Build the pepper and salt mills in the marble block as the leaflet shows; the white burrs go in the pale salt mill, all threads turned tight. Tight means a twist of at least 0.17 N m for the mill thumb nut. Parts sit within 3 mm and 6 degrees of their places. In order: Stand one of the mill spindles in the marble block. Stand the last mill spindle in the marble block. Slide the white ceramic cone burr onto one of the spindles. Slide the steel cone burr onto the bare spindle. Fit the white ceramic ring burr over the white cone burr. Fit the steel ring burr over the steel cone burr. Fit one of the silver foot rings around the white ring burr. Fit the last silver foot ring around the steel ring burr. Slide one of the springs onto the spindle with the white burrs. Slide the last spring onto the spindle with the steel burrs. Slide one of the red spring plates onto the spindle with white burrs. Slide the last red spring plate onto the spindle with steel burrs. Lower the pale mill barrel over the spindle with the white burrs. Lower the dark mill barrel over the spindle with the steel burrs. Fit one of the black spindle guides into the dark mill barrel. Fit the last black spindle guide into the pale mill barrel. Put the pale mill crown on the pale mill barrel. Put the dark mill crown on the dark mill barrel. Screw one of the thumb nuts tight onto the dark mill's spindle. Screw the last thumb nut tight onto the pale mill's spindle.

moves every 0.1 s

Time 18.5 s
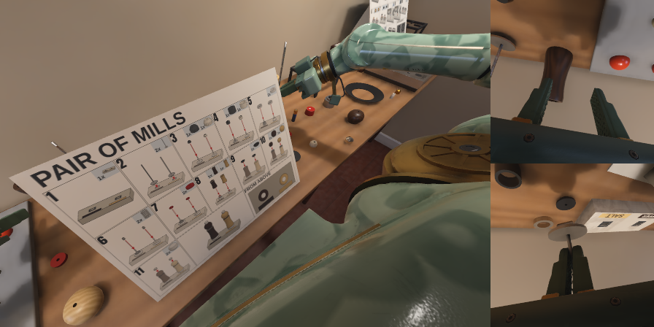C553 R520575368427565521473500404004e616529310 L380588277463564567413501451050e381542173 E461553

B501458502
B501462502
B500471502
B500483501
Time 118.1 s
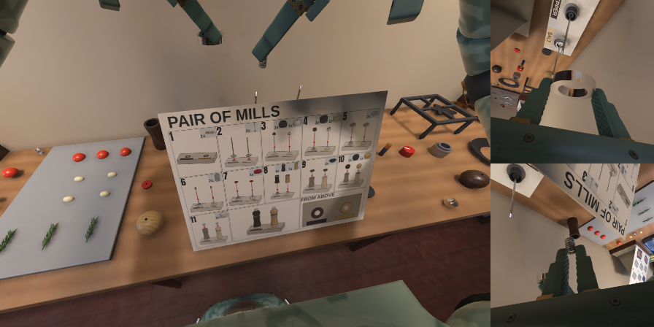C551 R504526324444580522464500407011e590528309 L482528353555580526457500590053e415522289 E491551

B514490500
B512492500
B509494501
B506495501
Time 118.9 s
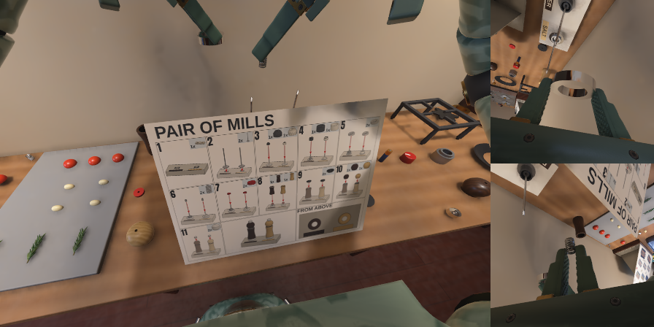C551 R504526324444580522464500407011e591528310 L482528353555580526457500590053e415522290 E491551

hold
hold
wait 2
Le498495498
Le494485494
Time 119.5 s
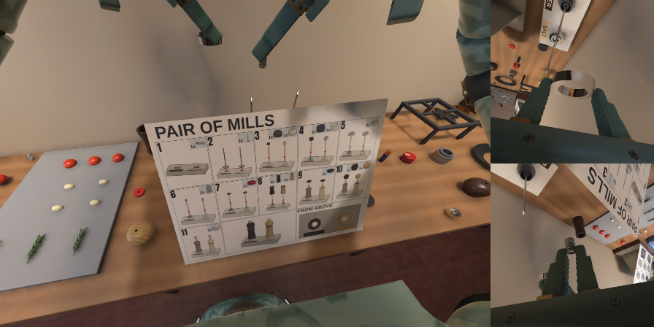C551 R504527324444580522464500407011e591528310 L482528353555580526457500590053e415522290 E491551

Le492481492
Le493480492
Le495479490
Le498477491
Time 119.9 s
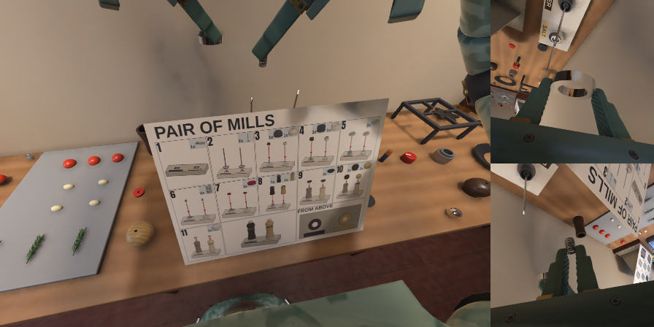C551 R504526324444580522464500407011e591528310 L482528353555580526457500590053e412512285 E491551

Le499479491
Le500482492
hold
hold
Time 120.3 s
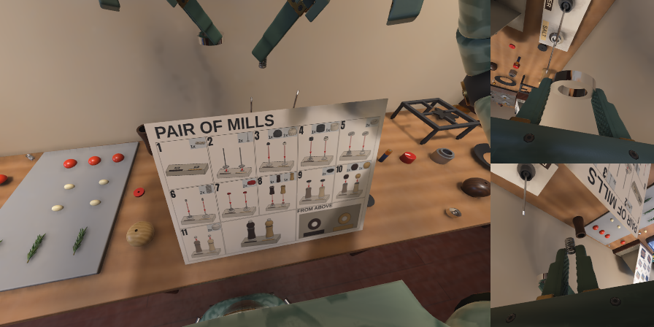C551 R504526324444580522464500407011e591528310 L482528353555580526457500590053e412506283 E491551

hold
L505503498500502500500
L511509497500505500500e504514508
L520518496500510500500e510519513
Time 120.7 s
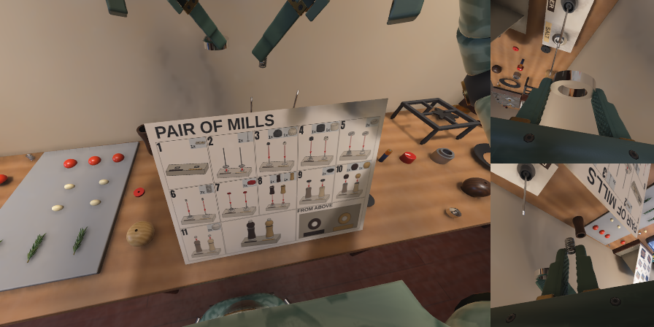C551 R504526324444580522464500407011e591528310 L485531352556580523462500592053e413508284 E491551

L528525494500514500500
L533529493500516500500
L533529493501516500500
L528526493501513500500
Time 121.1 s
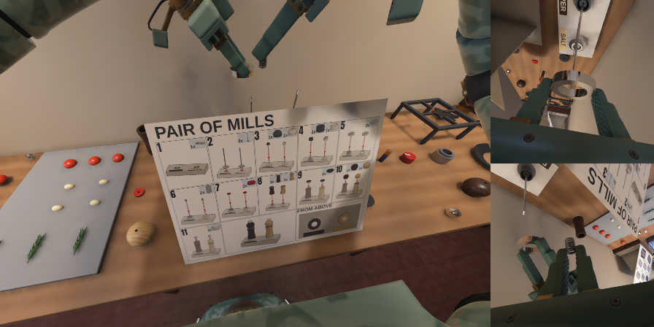C551 R504527324444580522464500407011e591528310 L497542350559580511482500598053e421517290 E491551

L520520495500509500500
L510516497500505500500
L503513498500502500500
L501508499
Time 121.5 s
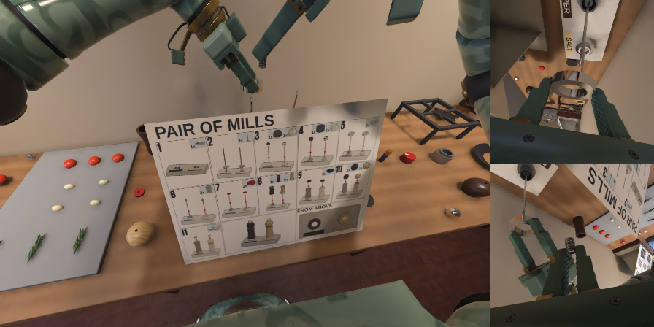C551 R504527324444580522464500407011e591528310 L503551349560580505491500600053e424522293 E491551

hold
hold
hold
L499502501
L498507504
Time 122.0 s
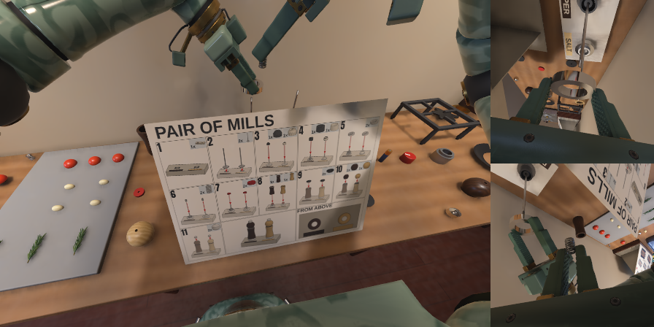C551 R504527324444580522464500407011e591528310 L503551350560580505491500600053e424523293 E491551

L499515503
L500523501e496510501
L500533500e494514501
L500542499
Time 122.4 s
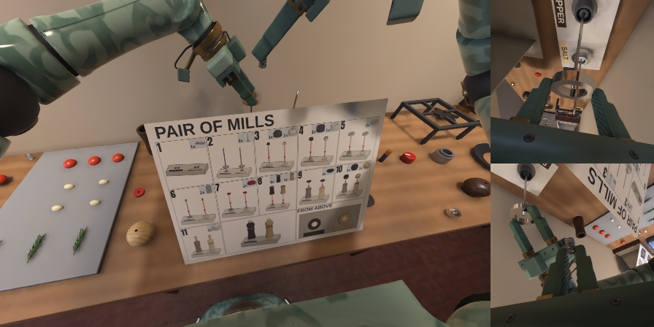C551 R504526324444580522464500407011e591528310 L503562351560580505491500600053e423528293 E491551

L499547500
L499547500
L500544499
L500538499
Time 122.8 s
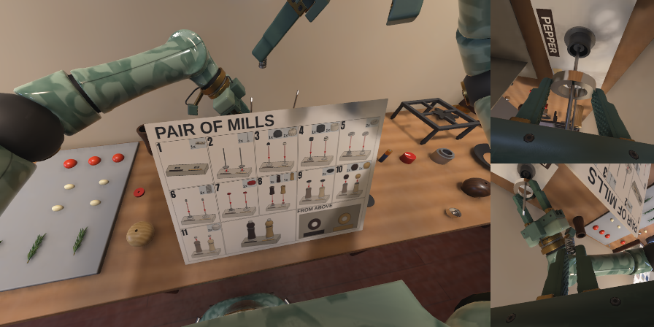C551 R504527324444580522464500407011e591528310 L503582350560580505491500600053e422540294 E491551

L500528499
L500517499
L500507499
hold
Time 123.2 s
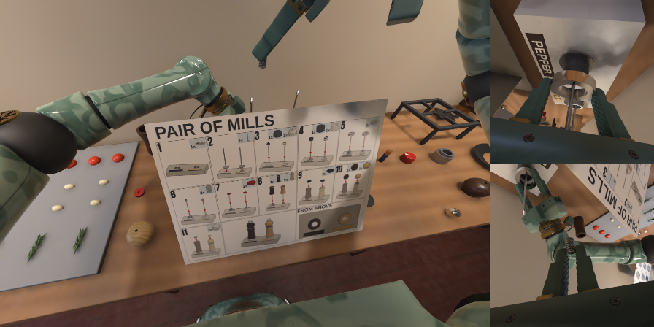C551 R504527324444580522464500407011e591528310 L502591350560580505491500600053e422545293 E491551

L500499500
hold
hold
L501502500
L502505500e501500500
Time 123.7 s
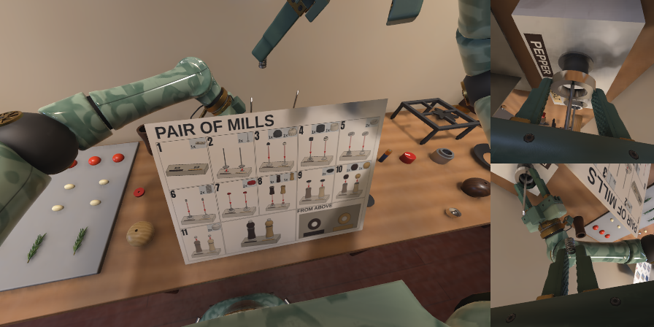C551 R504527324444580522464500407011e591528310 L503591351560580505491500600053e422546294 E491551

L501507500
L500507500
L500508499
L500509499
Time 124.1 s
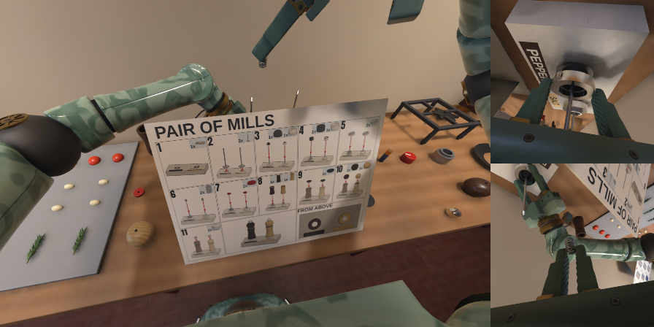C551 R504526324444580522464500407011e591528310 L503595351560580505491500600053e423547294 E491551

L500509499
L500507500
L500504500
hold
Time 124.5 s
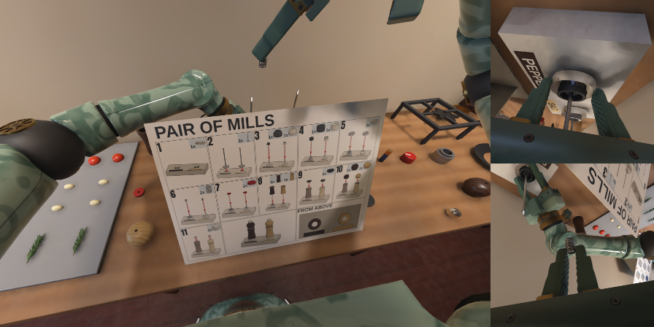C551 R504526324444580522464500407011e591528310 L503598351560580505491500600053e423549293 E491551

hold
Re504494497
Re511485492
Re516477487
Re516476486
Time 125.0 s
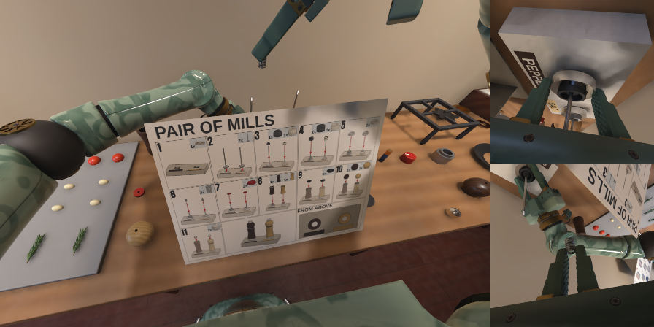C551 R504527324444580522464501407011e595522307 L503598351560580505491500600053e423549293 E491551

Re515476484
Re512476484
Re510475483
Re508475483
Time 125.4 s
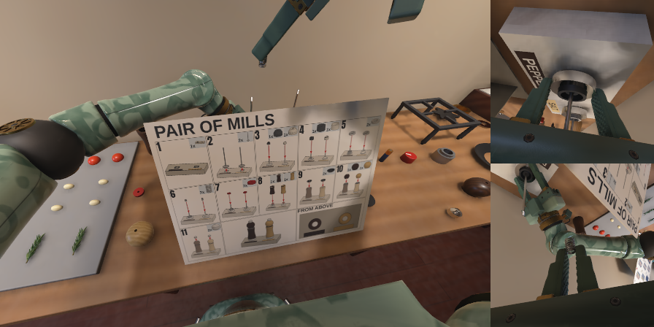C551 R504526324444580522464500407011e600511300 L503598351560580505491500600053e423549293 E491551

Re506477484
R501499500 L500500499
hold
hold
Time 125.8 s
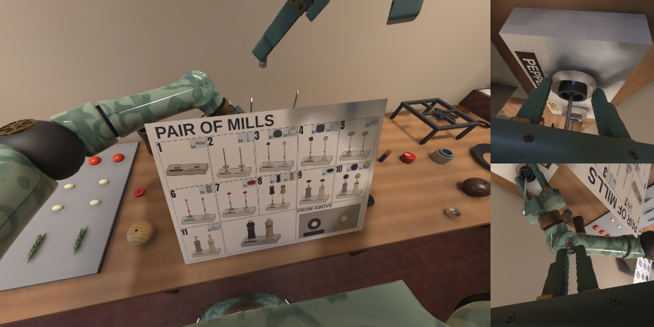C551 R504527324444580522465500406011e601506296 L503598351560580505491500600053e423549293 E491551

hold
L500500500500500500518
hold
hold
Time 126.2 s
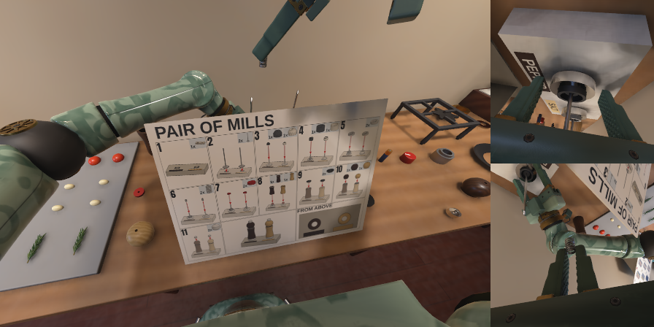C551 R504527324444580522465500406011e601506296 L503598351560580505491500600071e423549293 E491551

L500499499
hold
R502502502 L495496499
R506505507500499500500 L490493499
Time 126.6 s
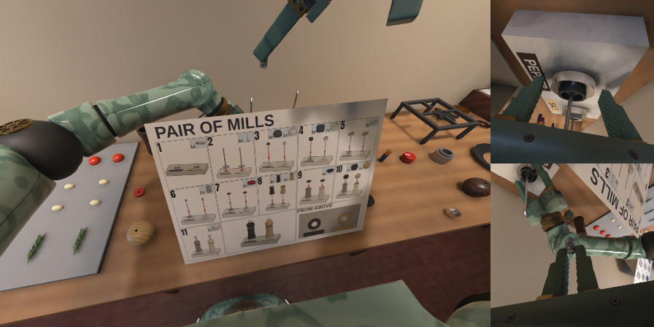C551 R505527325444580521465500406011e602506296 L502597351560580505491500600071e422549293 E491551

R513509515500498500500 L483489499
R519514522500497500500 L478485498500499500467
R524519529500496500500 L476486498500497500500
R527522532500495500500 L475488498500494500500
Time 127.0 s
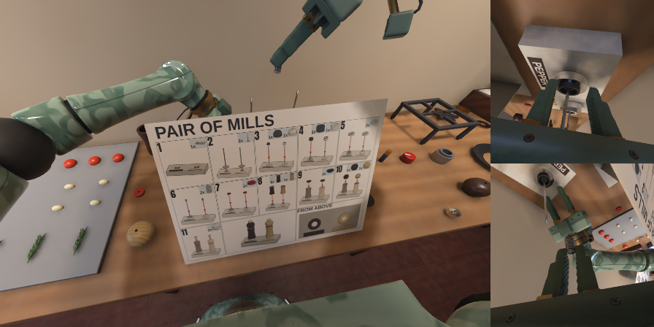C551 R513534336443580518470500405011e606514297 L492592350560580508487500599038e414546291 E491551

R528522534500494500500e510519499 L468488499500490500500e469488488
R528522534501495500500 L460486499500486500500e463484484
R527521533501495500500 L455485498500483500500
R527521532500495500500 L452485497500482500500
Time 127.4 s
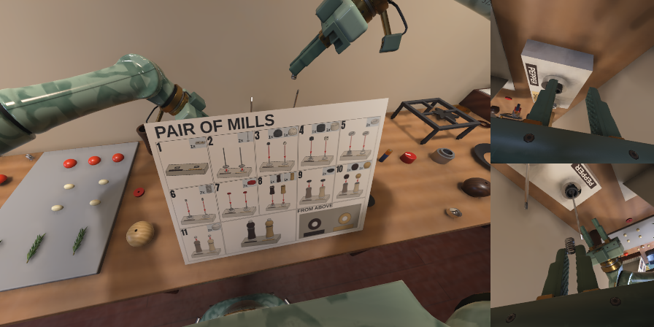C551 R526544351441580513479500402011e609522297 L474586349556580521465499594038e399540284 E491551

R522518527500496500500 L451485498500482500500
R517515520 L451486498499482500500
R510512512501499499500 L451487498499482500500
R505511505 L450488497500482500500e473488471
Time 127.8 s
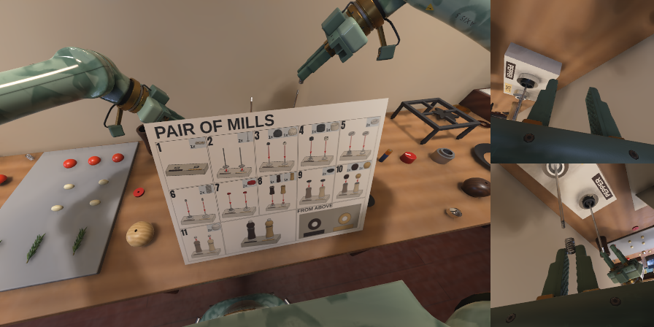C551 R532551359441580511483500402011e608526299 L453580348549580536441500581038e384535272 E491551

R502507502 L450490497500482500500
L450491497499482500500
R500500499 L450495498499482500500
L450499497500482500500
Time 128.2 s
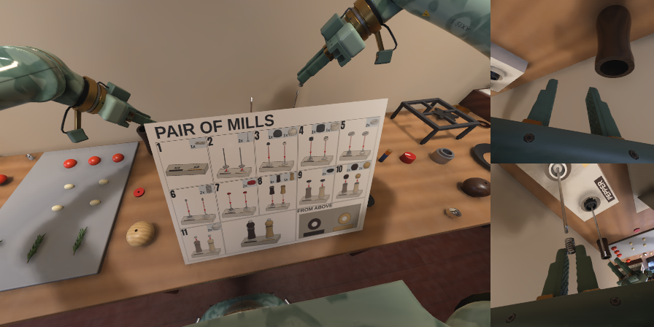C551 R532552359441580511482500402011e609527299 L431577347537580548421501561038e375533260 E491551

L449501497500481501500
L449502497500482501500
L449504497500482500500e489498477
L449506496500481500500e491501480
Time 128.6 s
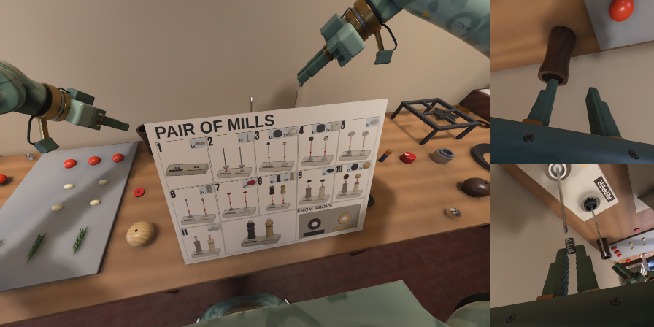C551 R532552359441580511482500402011e609527299 L408579345523580556407500537038e369533249 E491551

L449506496500481500500e492503481
L449508496500482500500e493504482
L449507496500482500500e495502486
L449508496500481500500
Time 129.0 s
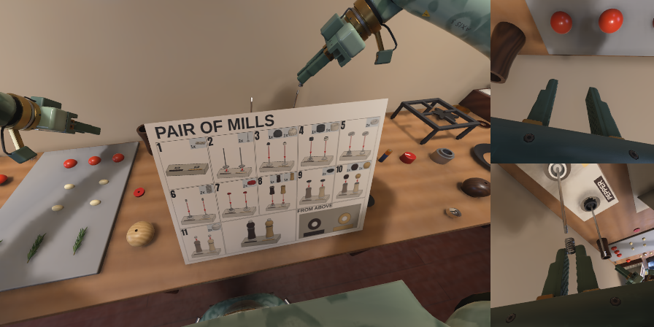C551 R532552359441580511482500402011e609528299 L386582343506580560400501510038e366534241 E491551

L449508496500481501500
L449509495500482501500
L449508495500482500500
L450509495500481500500
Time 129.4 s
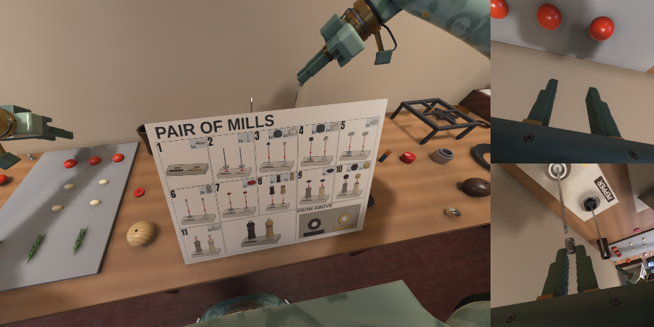C551 R532552359441580511482500402011e609527299 L364586341490580559402501482038e365536237 E491551

L450510494500481501500
L451512494500481501500
L452514494500481500500
L454516495500482500500e502502508
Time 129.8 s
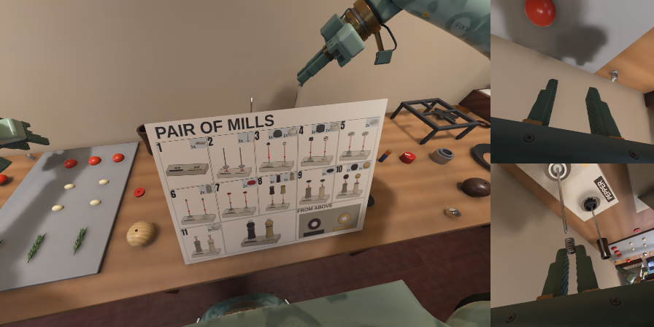C551 R532552359441580511482500402011e609527299 L342592338473580554411501455038e365538237 E491551

L457518495500483500500e503502511
L462518496500484501500e504504513
L472514497500487501500
L483509499500492501500
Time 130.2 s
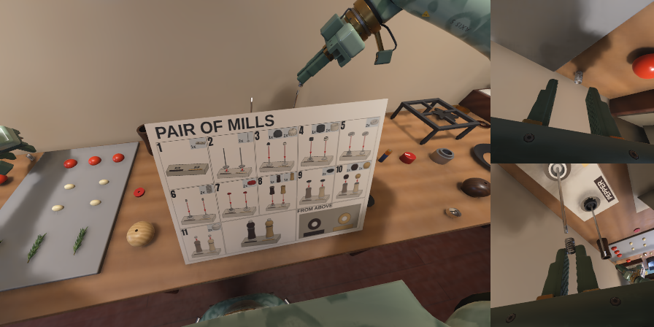C551 R532552359441580511482500402011e609527299 L327599336462580547422500437038e366539242 E491551

L492504500500496500500
hold
hold
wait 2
R499502501
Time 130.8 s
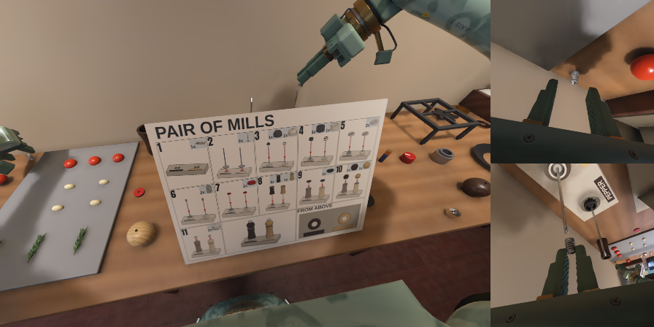C551 R532552359441580511482500402011e609527299 L326600337461580546424500436038e367540243 E491551

R498506502
R499508502
R500507502
R500506501
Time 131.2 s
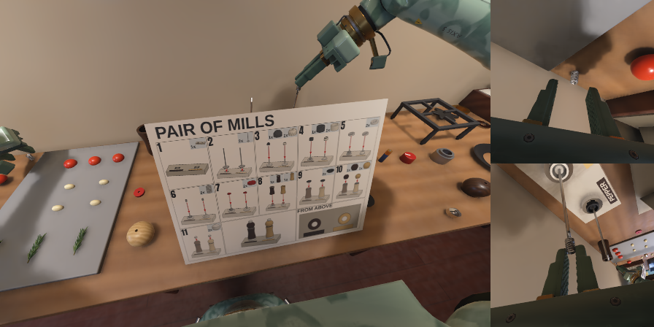C551 R532555360441580511482500402011e608529299 L326600337461580546424500436038e367540243 E491551

R500505500
R500502499
hold
hold
hold
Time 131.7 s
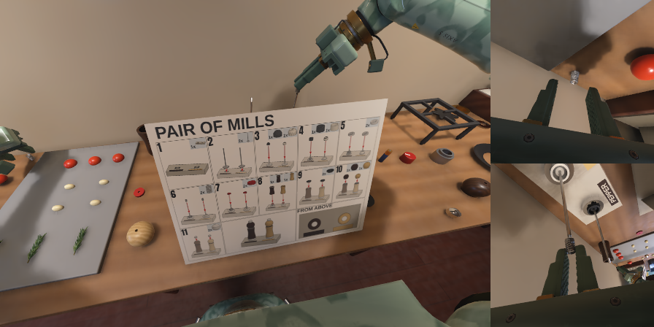C551 R532557360441580511482500402011e608529299 L326600337461580546424500436038e367540244 E491551

R500506500 L500500499500498500500
R500515500 L500500498500496500500
R501528500 L499501500500495501500
R501539499 L498503502500494500489
